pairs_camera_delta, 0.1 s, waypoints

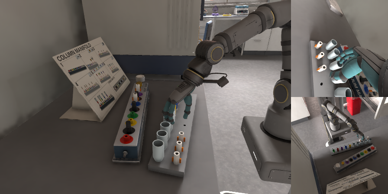R 102 64 602, 3 89 45, -91 21 -35, 38, tips 13 14 105, 21 65 105, 5 65 105. Base. Camera 431, -4 -90 -44

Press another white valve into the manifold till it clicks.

position x=+11 y=+16 z=-6 rotation rx=+0.0 ry=+0.4 rz=-0.3 grip=+1 thumb thumb_x=+0 thumb_y=-1 thumb_z=+0 index index_x=+0 index_y=+0 index_z=+0 middle middle_x=+0 middle_y=+0 middle_z=+0 | base forward=+0 left=+0 turn_left=+0.0
